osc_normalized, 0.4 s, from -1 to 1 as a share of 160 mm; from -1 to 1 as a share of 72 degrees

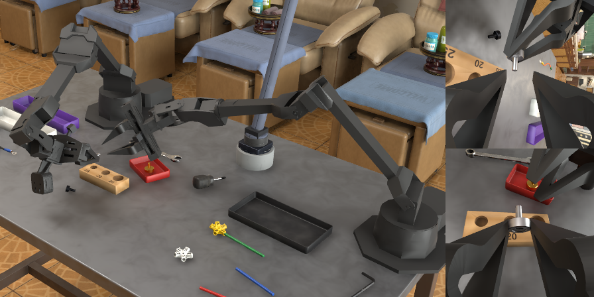R 384 -200 82, -80 10 -59, -5 97 24, 19. L 341 -187 106, 61 -63 -48, 16 -50 85, 25. Camera 1241 920 869, -68 -56 -47, -65 76 4

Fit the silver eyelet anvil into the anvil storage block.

[0.000, 0.000, 0.000, 0.000, 0.000, 0.000, 0.53, 0.062, -0.066, -0.086, -0.005, -0.001, -0.007, 0.45]
